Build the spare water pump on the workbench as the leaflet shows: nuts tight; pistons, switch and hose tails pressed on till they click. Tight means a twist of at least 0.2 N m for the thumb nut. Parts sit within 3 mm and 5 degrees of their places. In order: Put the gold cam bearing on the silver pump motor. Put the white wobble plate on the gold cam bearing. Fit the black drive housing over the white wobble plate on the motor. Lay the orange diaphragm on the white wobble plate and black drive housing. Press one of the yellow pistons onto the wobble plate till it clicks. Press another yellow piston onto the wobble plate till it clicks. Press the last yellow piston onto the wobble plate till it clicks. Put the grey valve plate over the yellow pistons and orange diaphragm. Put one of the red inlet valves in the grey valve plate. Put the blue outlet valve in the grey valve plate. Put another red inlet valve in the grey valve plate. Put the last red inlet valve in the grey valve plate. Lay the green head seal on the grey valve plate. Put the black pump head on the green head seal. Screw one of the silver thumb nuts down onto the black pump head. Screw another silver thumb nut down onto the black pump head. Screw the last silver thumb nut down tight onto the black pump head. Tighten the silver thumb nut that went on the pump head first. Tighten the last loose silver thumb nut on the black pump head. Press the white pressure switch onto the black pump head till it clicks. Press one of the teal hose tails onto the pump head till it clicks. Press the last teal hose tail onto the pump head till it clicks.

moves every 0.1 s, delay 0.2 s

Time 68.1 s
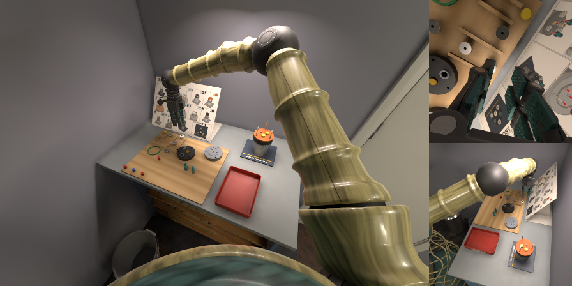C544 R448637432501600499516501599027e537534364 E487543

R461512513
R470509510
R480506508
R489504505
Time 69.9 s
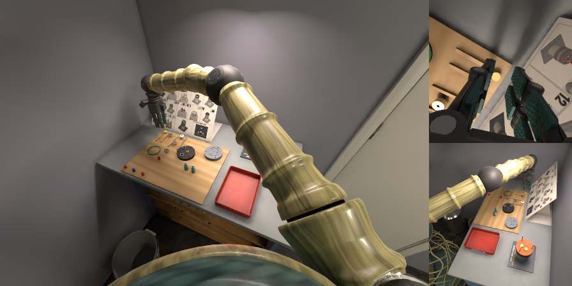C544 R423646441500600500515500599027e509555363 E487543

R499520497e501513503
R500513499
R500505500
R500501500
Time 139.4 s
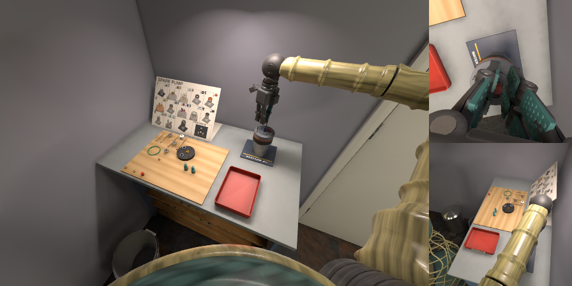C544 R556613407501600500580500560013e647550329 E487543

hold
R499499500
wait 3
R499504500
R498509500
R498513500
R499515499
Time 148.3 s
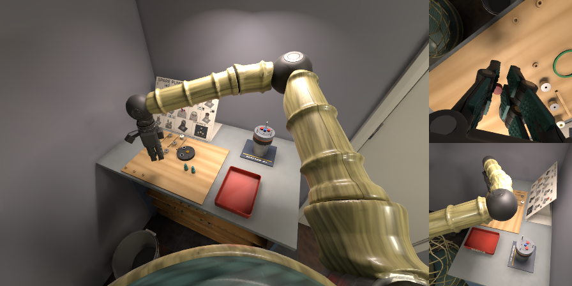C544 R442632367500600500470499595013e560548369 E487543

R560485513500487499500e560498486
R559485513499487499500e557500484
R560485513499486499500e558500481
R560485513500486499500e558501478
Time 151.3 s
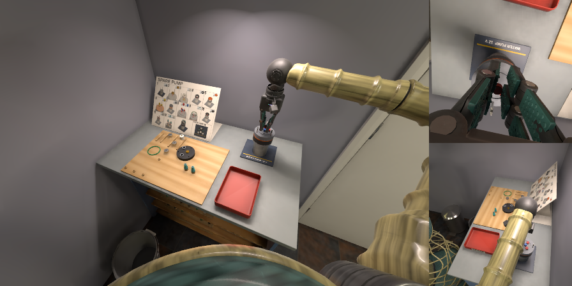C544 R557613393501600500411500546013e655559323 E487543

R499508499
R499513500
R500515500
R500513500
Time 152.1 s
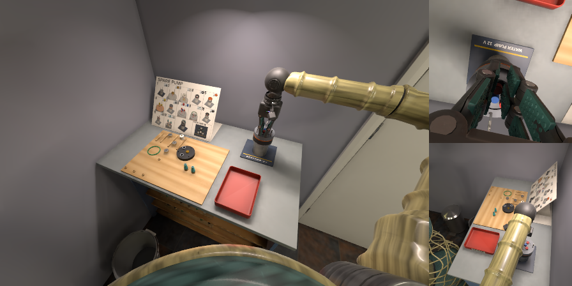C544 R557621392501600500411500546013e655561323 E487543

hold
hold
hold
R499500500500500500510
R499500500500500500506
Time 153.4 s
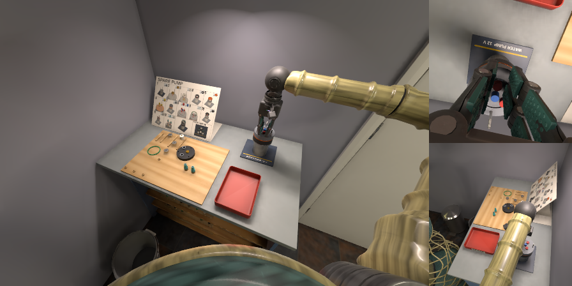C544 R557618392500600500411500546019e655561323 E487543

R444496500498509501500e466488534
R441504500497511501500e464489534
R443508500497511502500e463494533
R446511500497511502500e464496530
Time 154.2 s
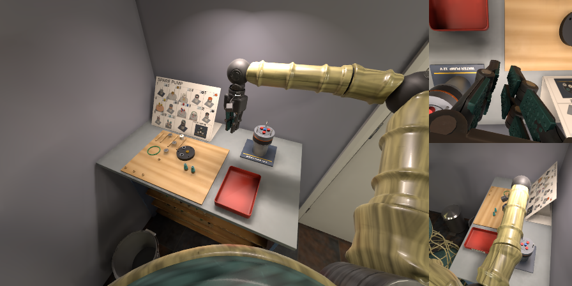C544 R518615393496600494426501567014e629552346 E487543

R447515501498515504500e464503521
R447516500498515504500e464505520
R446515500499515505500e465505518
R446516500499515505500e464506517
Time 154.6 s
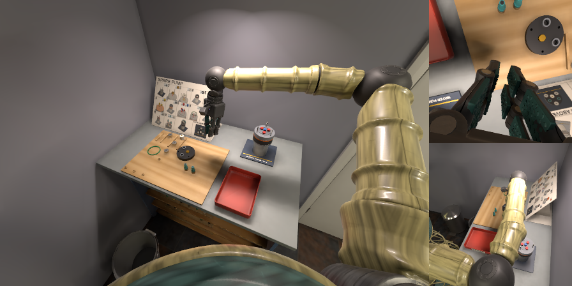C544 R495622393490599491442501581014e613553356 E487543

R447516500499515504500e463507516
R446515501499515504500e461507515
R447516501499514505500e462507513
R447516501500514505500e460507512
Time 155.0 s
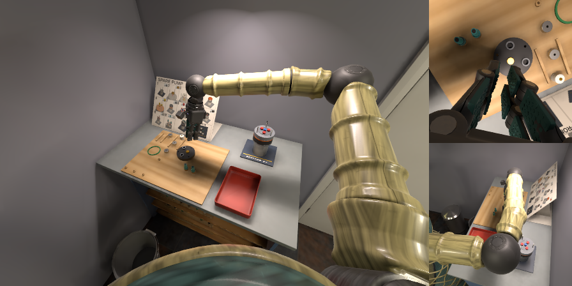C544 R471628393482598492461501592014e596555364 E487543

R447516501500513504500e458508511
R447515500500512504500e459507509
R448515501500511504500e459506507
R451514501501509504500e459508506
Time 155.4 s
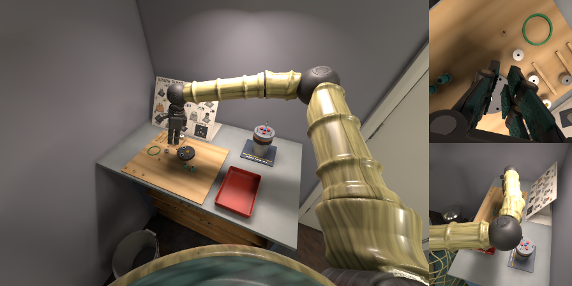C544 R448635393476597494480501598014e578558370 E487543

R457513501501507503500e464508504
R465510501501506502500e470505502
R475507501501504502500e479504501
R485504500e487504501
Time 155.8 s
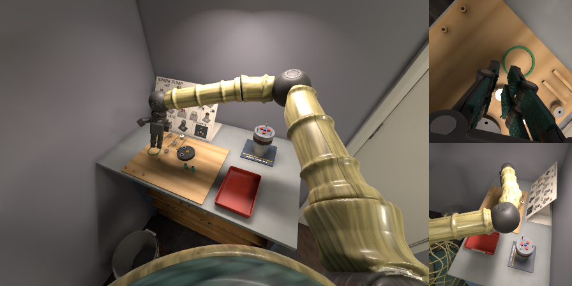C544 R428641393471596498494501600014e560561372 E487543

R492502500500501501500
hold
hold
hold
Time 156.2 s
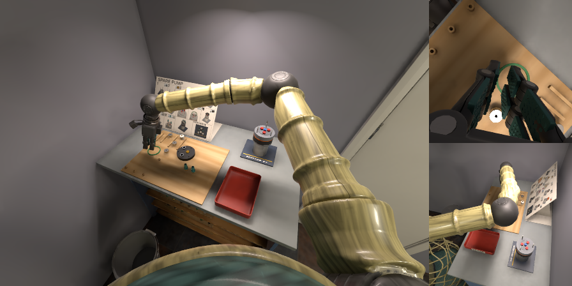C544 R420643393470595499498500600014e553563373 E487543

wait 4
R501500500
hold
hold
hold
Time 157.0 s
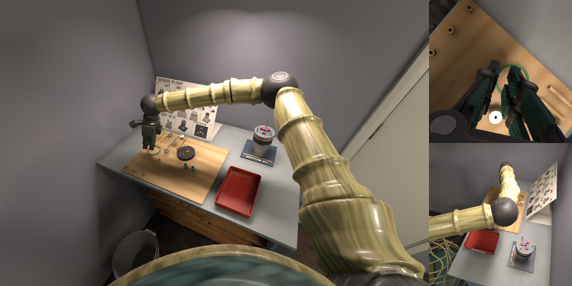C544 R420644393469595499498500600014e553563373 E487543

R498503500500501500500
R496508499500502500500
R493516499500504500500
R491522499500506500500e488509501
R491523500500505500500e489511501
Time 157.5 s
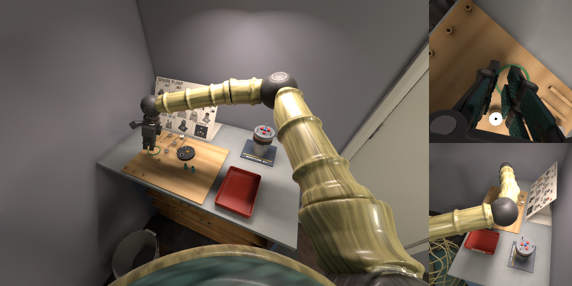C544 R419645393469595499499500600014e552563373 E487543

R493519500501503500500e490511501
R496513500e495506500
R498508499500501500500e497503500
R499503500e498500500
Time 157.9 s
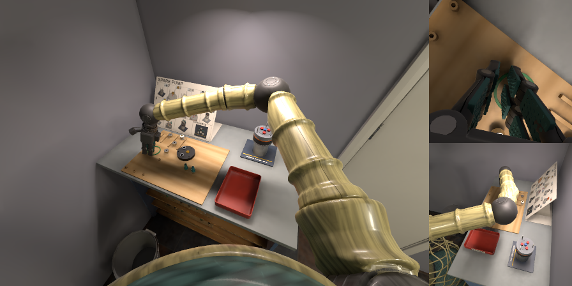C544 R416654393470595502506500600014e548568373 E487543

Re500500500
hold
R499501500500500500493
R499501500500500500493
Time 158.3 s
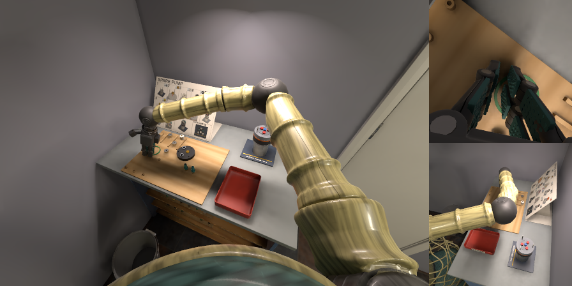C544 R415656393470595502507500600014e547568373 E487543

R499501500500500500493
hold
hold
hold
R500501500500500501488
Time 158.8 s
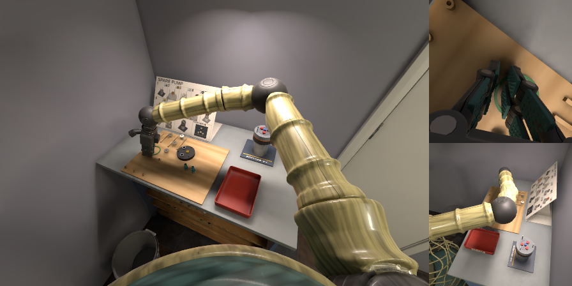C544 R415656393470595502507500600014e546568373 E487543

hold
hold
hold
hold
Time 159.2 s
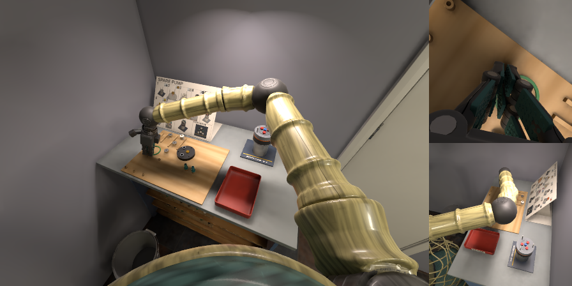C544 R415656393469595502507500600003e547568373 E487543

hold
R500494500
R500486500
R500471499e503487499
R503461499e507481498
R518457501499504500500e521476497
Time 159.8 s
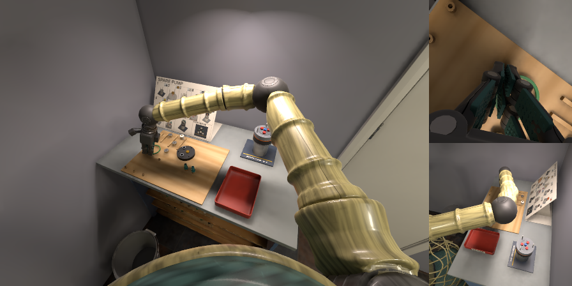C544 R415654393469595502507500600003e547566373 E487543

R536460503499509500500e538475496
R551469505498513500500e551477494
R558478505498516500500e554480492
R560483505497519500500e556483489
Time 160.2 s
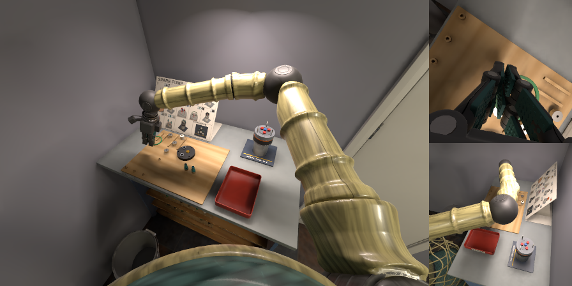C544 R423637394469595504513500599003e557557372 E487543

R560483505497521500500e555483486
R560482505497523500500e554485484
R560482505497525500500e552486482
R560483505497526501500e552487479
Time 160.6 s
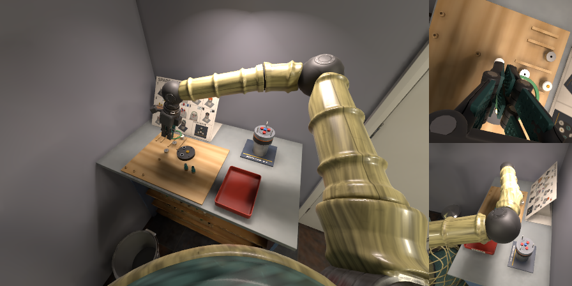C544 R448628396470595509540504592003e581548367 E487543

R560483505497527501500e552487476
R561483505497527501500e550489474
R560482505497527502500e548492473
R560483505498528502500e546495472
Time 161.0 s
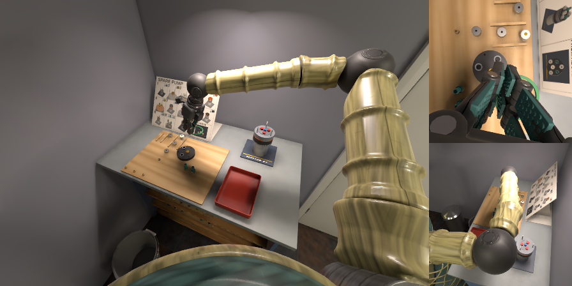C544 R474620398473595517571508570003e604543358 E487543

R560483506498528502500e545496470
R560483505498526502500e543499469
R560483505499524501500e541502469
R558486505499523501500e538505470
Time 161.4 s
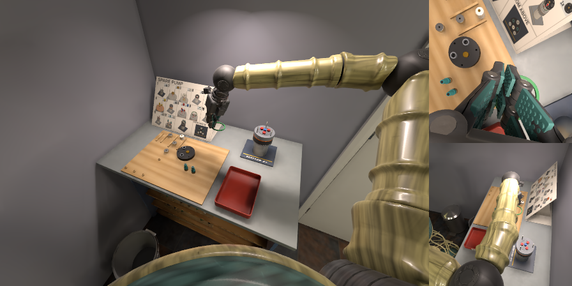C544 R500612401477594524592513536003e625541345 E487543

R555490505499522501500e534508472
R551496505500520501500
R547499505500518501500
R546502504500515501500
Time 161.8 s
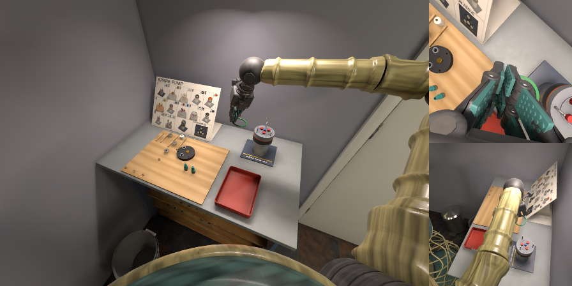C544 R524606403483594530599517503003e642543332 E487543

R545503503500513501500e525516476
R540503503500510501500e521515479
R532502503500508500500e516512484
R521501502500505500500
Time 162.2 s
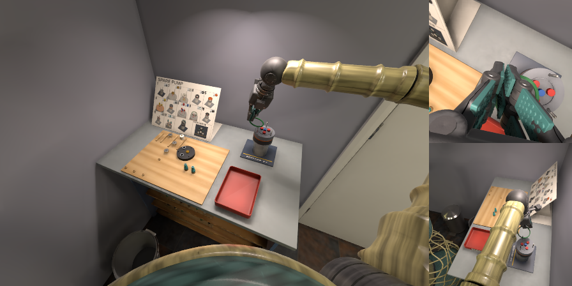C544 R545607405488594533596519481003e654548321 E487543

R512501500500503499500
R505500500
hold
hold
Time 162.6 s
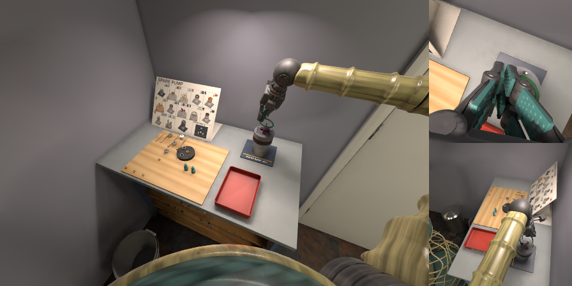C544 R555608406490594534594520473003e659553316 E487543

hold
hold
hold
R499499499
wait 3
R498504501
R498510501500500499500
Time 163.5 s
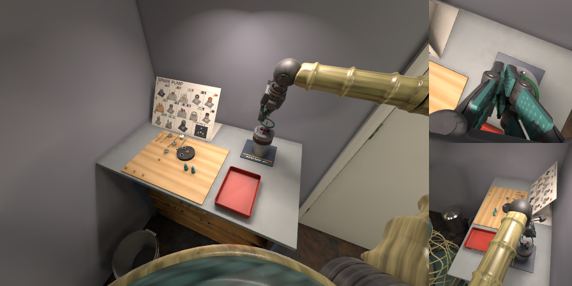C544 R556608406491594534594519472003e659552316 E487543

R499515501
R499517500
R500516499
R500514499
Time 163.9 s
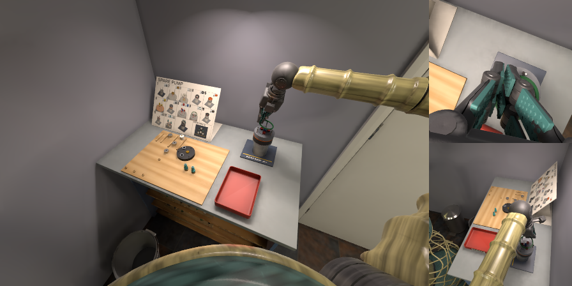C544 R555612406492594534594518472003e658553316 E487543

R500511499
R500507500
R499503500
hold
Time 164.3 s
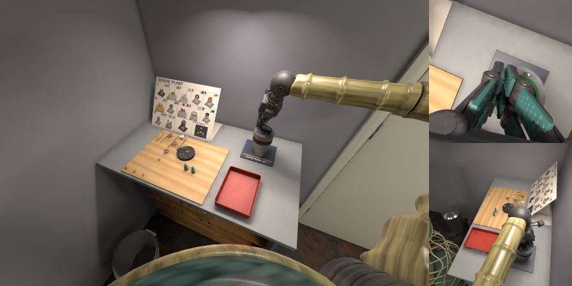C544 R555618406492594534594518472003e658554317 E487543

hold
R499500500500500500510
R499500500500500500503
hold
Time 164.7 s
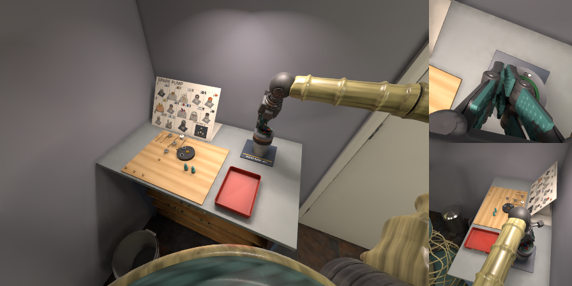C544 R555619406492594534594518473003e658554317 E487543

hold
hold
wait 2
R499494499
R498487499
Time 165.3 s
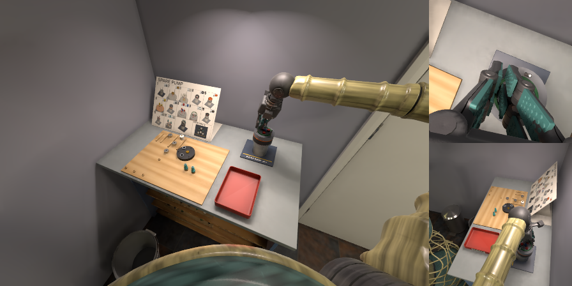C544 R555619406492594534594518473008e658554317 E487543

R492479499e496494503
R483476498499500500540e490489509
R466482496497500499540e479482521
R451492494496499499540e468478531
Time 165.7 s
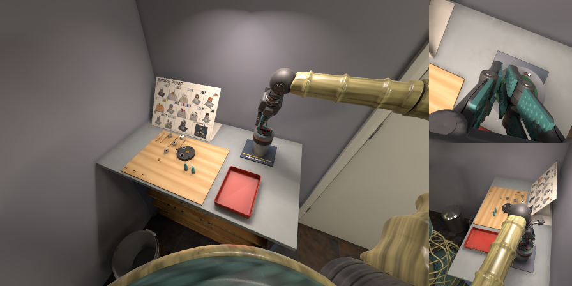C544 R554614406492594534594518473008e657553317 E487543

R442500493495499498540e461477536
R442503493495499498540e457479536
R446509493494498499540e458483533
R450516493494498499531e458490532
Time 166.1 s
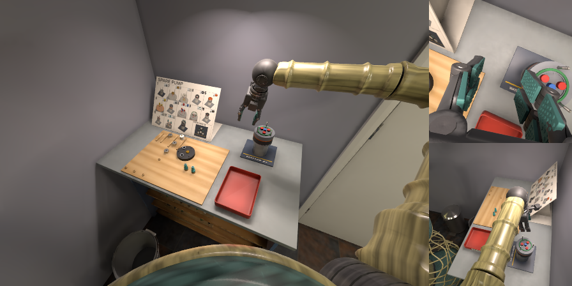C544 R536609404493596529595515472062e645544329 E487543

R453523494494499499500e459496531
R454527494494499499500e458500530
R454528494494498499500e457503529
R455527494494498499500e456505527
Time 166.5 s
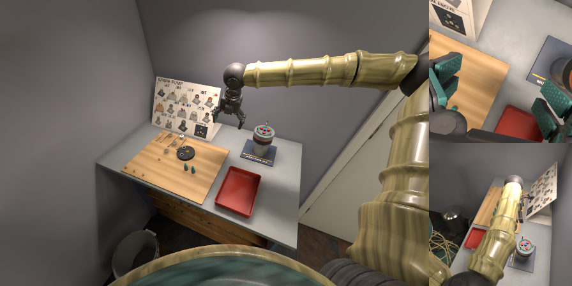C544 R513616401495598520596510473105e626539344 E487543

R455528494494498499500e455507526
R455528495495498498500e455509524
R455528494495499499500e454513523
R455527494495499499500e455513520
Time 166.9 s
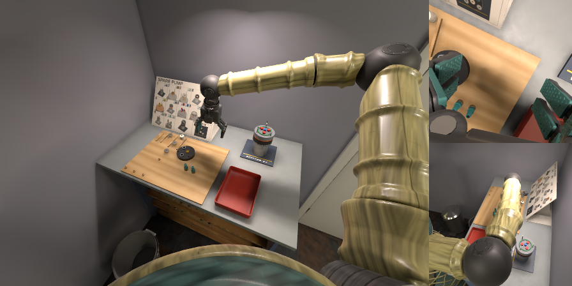C544 R494628398497599511597505475105e606540356 E487543

R458525495496499499500e457513517
R462524495497499499500e460512514
R469520496498499500500e468513511
R476515497498499500500
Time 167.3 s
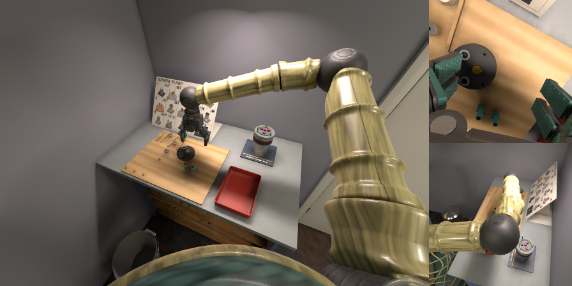C544 R475640396500600503597501476105e586546365 E487543

R484509498
R490505498
R496502499
R499501499
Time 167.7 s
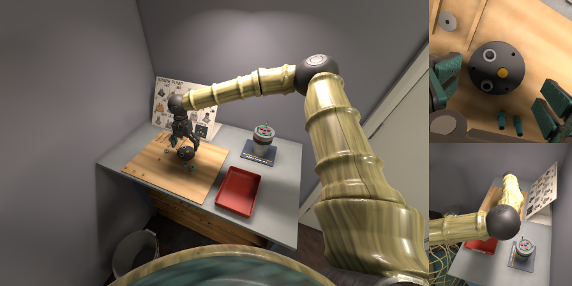C544 R464647394501600500597499477105e574550368 E487543

R500500500
hold
hold
hold
hold
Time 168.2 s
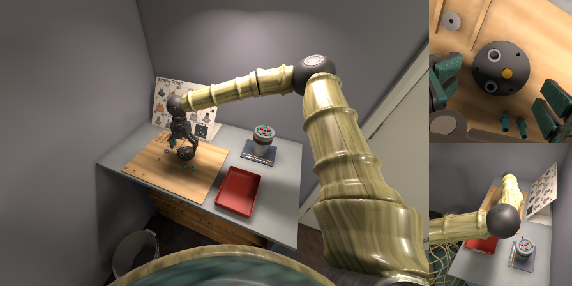C544 R463648394500600500597500477105e573550369 E487543

R501500500
hold
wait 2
R499500500500495500500
R499500500500488500500e501505501
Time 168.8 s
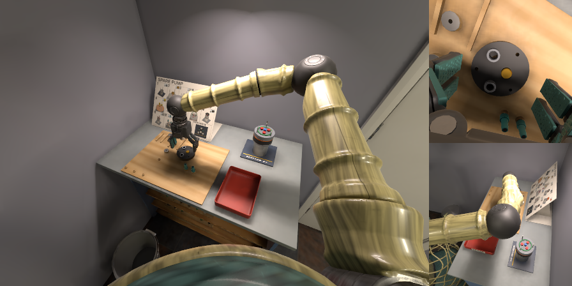C544 R463648394500600500597500477105e574550369 E487543

R500501500500477500500
R500501500500467500500e503507501
R500500500500461500500
R500502500500459500500e502510502
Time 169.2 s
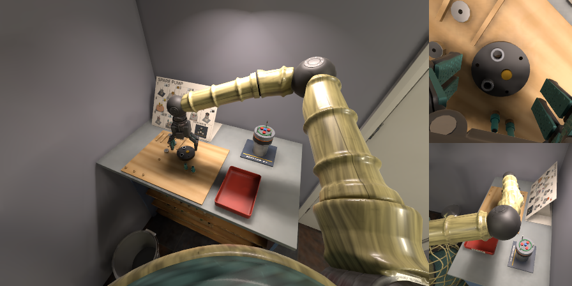C544 R463648394500600500600500502105e574551369 E487543

R500506501500466500500
R500512501500477500500
R500517501500488500500
R500521500e497514503
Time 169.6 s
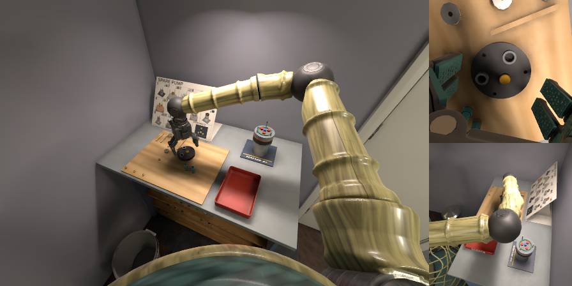C544 R463650395500600500585500553104e575555370 E487543

R500518500
R500512500500501500481
hold
hold
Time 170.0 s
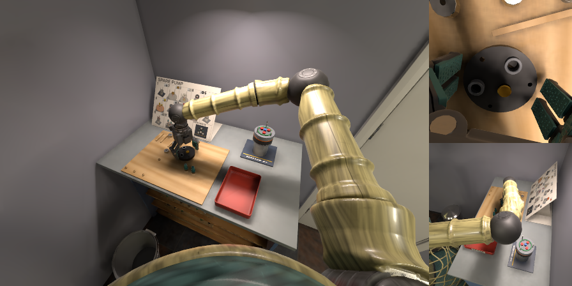C544 R463658395501600500581500559104e574560370 E487543

hold
hold
hold
hold
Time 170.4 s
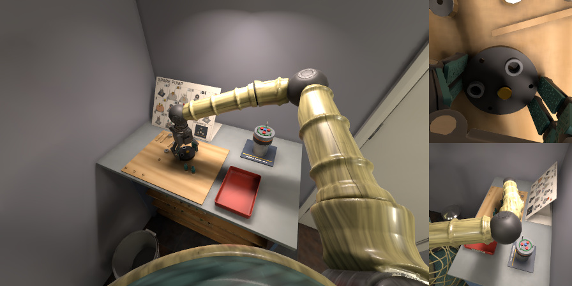C544 R463658395501600500581500558094e574560371 E487543

R500495499
R500488499
R500475500e505489497
R503464500e509483495
R516459501500506500500e520479492
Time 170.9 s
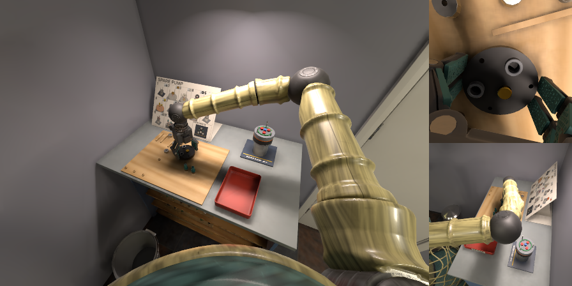C544 R463655395500600500581500558094e574558370 E487543

R530459502500513500500e533477488
R542464501499519500500e542480485
R549469502499523500500e545484483
R551473503499527499500e545485481
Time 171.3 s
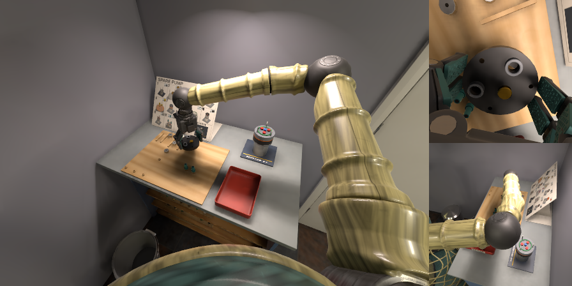C544 R472638395500600501588500547094e583550367 E487543

R551474502499531499500e543486479
R551473502499534499500e545486476
R551472502499535499500e543487475
R551472503500535499500e541489474
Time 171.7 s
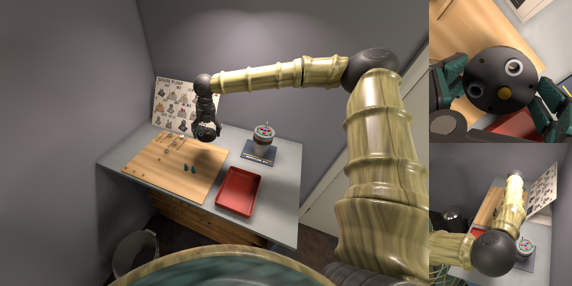C544 R494626396500600500600500506094e603543358 E487543

R551474503500535499500e540492473
R551478502499534499500e539494472
R549482502499533499500e535497474
R546489502499531499500e532501476
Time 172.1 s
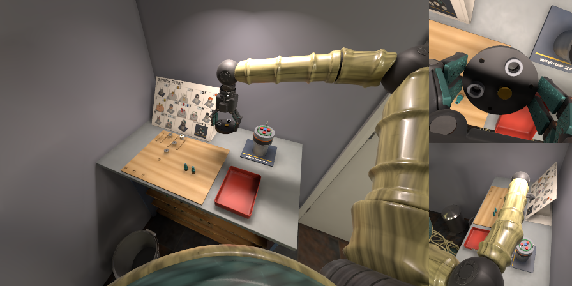C544 R516615398500600500590500456094e621539347 E487543

R543495502499528499500e529503477
R543499503500526499500e528506478
R542502502500523499500e528509478
R542502502500520500500e526510478
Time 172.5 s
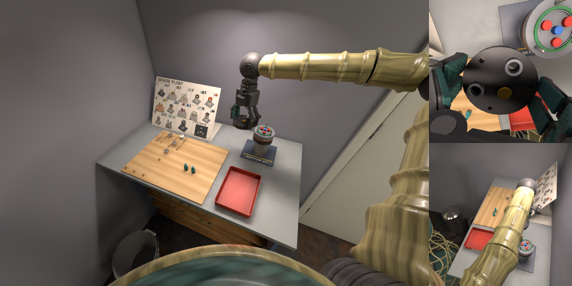C544 R536610399500600499562499421094e636539336 E487543

R540503502500517500500e524511479
R535502502500514499500e520509482
R528501501500510499500e515508486
R518500500500506499500
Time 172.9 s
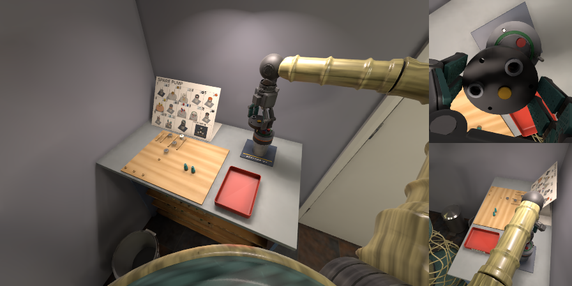C544 R554612400499600499537500407094e647544327 E487543

R510500500500503499500
R504500500
R501499500
R500499500500500500500
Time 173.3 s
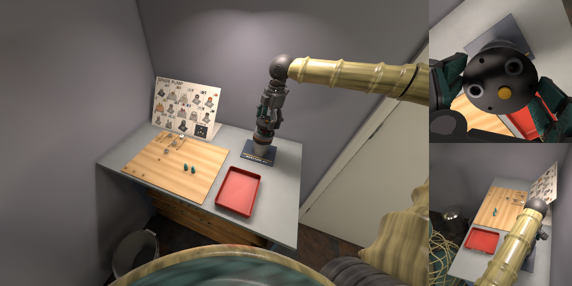C544 R561612400500600499529499404094e652546322 E487543

hold
hold
R499503500
R499506500
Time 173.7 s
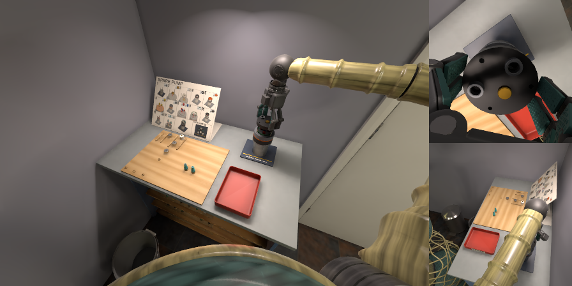C544 R561612400500600499529499404094e652546322 E487543

R499507500
R499507499
R499508499
R500509499
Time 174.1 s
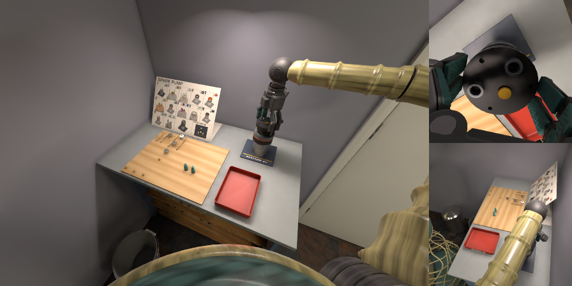C544 R561615400500600499529499404094e652547322 E487543

R500512500
R500513500
R500510500
R500506499
